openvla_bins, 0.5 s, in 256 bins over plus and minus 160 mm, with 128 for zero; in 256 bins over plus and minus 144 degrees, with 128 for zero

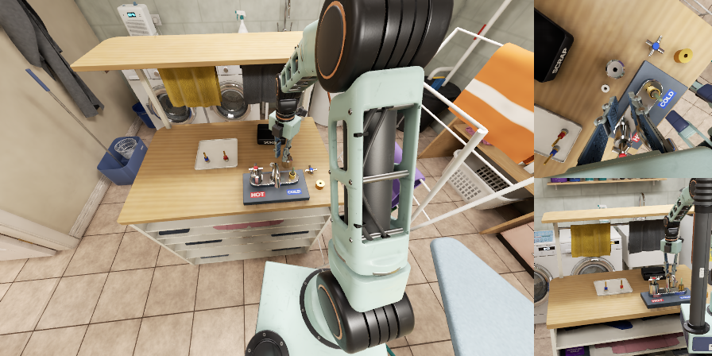R 60 -96 733, 0 60 80, 78 51 -37, 24. Camera 645, 0 -60 -80

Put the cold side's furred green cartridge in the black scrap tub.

161 148 84 128 128 128 45
